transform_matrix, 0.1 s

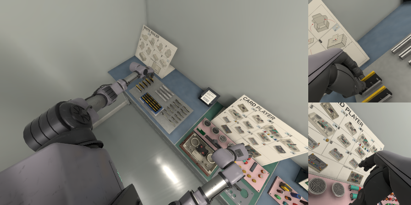R 619 -190 138, 34 -19 -92, 88 -27 38, 96, tips 15 -12 123, 26 105 124, 5 106 125, -16 106 122, -40 102 103. L 509 596 64, 6 1 -100, -99 -9 -6, 0, tips 15 -41 123, 21 -54 125, 5 -53 124, -11 -40 63, -27 -38 57. Base. Camera 193 51 869, 23 36 -90, 84 -55 0
right matrix: 0.319 0.883 0.343 0.619 0.945 -0.267 -0.190 -0.190 -0.076 0.385 -0.920 0.138; gripper: 0.096; thumb: 0.015 -0.012 0.123; index: 0.026 0.105 0.124; middle: 0.005 0.106 0.125; ring: -0.016 0.106 0.122; little: -0.040 0.102 0.103
left matrix: 0.088 -0.994 0.059 0.509 -0.996 -0.088 0.006 0.596 -0.001 -0.059 -0.998 0.064; gripper: 0.000; thumb: 0.015 -0.041 0.123; index: 0.021 -0.054 0.125; middle: 0.005 -0.053 0.124; ring: -0.011 -0.040 0.063; little: -0.027 -0.038 0.057
base: 0.000 0.000 0.000

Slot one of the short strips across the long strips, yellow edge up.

left matrix: 0.044 -0.997 0.059 0.507 -0.999 -0.044 0.004 0.593 -0.001 -0.059 -0.998 0.081; thumb: 0.017 -0.059 0.116; index: 0.020 -0.043 0.120; middle: 0.005 -0.045 0.120; ring: -0.011 -0.040 0.060; little: -0.027 -0.038 0.055
